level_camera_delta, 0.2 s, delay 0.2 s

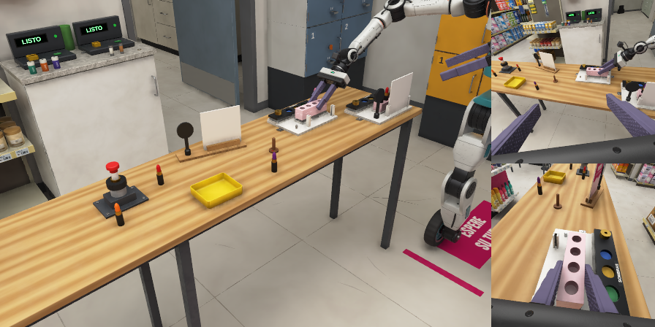R 262 668 1587, -59 63 -50, -64 0 77, 40. L 587 401 1191, -76 50 42, 48 0 88, 128. Base. Camera 1531, -2 51 86, 100 4 0

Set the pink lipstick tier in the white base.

R501502501500500500491 L500500500
